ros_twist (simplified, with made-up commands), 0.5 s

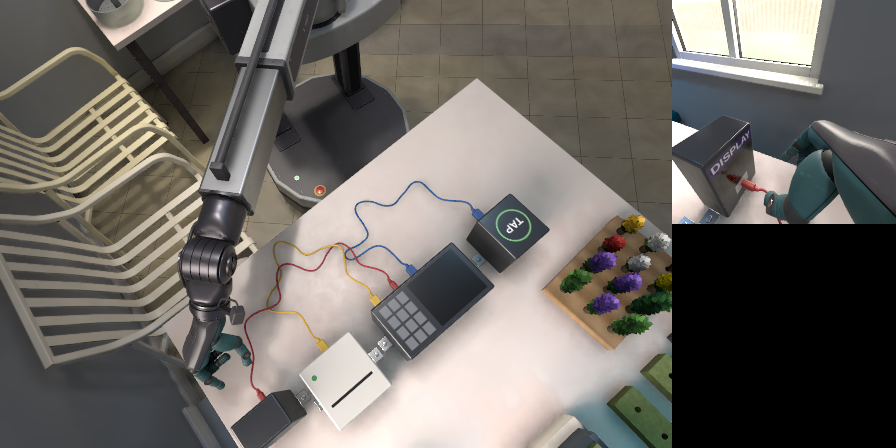R 744 -543 117, 54 11 -83, 20 -98 0, 25, tips 15 18 122, 15 78 123, 6 36 86, -8 32 78, -18 32 70. Base. Camera 879 -308 906, -34 8 -94, 49 86 -10

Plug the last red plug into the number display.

twist: {linear: {x: -0.103, y: -0.015, z: 0.094}, angular: {x: 0.00, y: 0.00, z: 0.00}}
gripper: {position: 0.043}
thumb: {thumb_x: 0.000, thumb_y: -0.016, thumb_z: 0.000}
index: {index_x: 0.000, index_y: 0.015, index_z: -0.002}
middle: {middle_x: 0.000, middle_y: 0.000, middle_z: 0.000}
ring: {ring_x: 0.000, ring_y: 0.000, ring_z: 0.000}
little: {little_x: 0.000, little_y: 0.000, little_z: 0.000}
cmd_vel: {linear: {x: 0.000, y: 0.000}, angular: {z: 0.000}}
